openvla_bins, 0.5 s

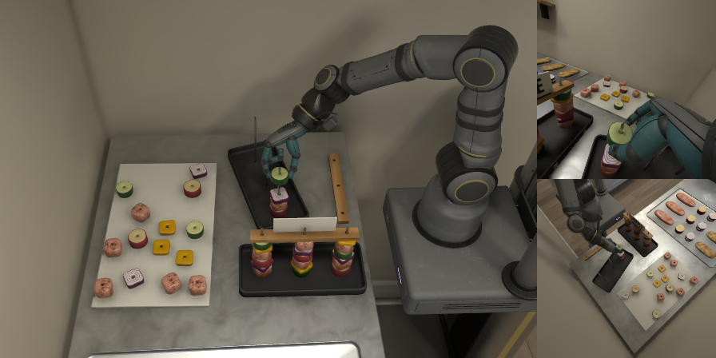R 23 -12 1244, -2 95 32, -100 -2 0, 20, tips 13 17 104, 12 61 105, 5 38 53. Base. Camera 1055, 1 -66 -75

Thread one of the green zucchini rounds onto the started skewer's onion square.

128 143 145 128 128 128 16 128 128 128 128 128 128 128 128 128 128 128 128
